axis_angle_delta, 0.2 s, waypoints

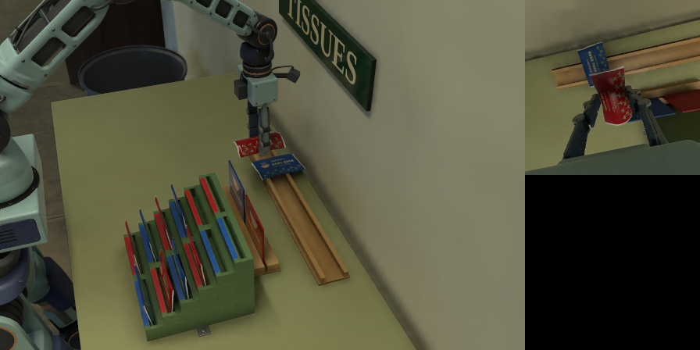R 590 119 142, 1 0 -100, 5 -100 1, 57. Base. Camera 218 -1031 971, 25 75 -61, 95 -32 -1

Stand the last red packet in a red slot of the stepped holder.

position: -3.8 -2.9 3.0; rotation: -0.07 0.47 -0.88 1.2; gripper: 5.7
base: 0.0 0.0 0.0
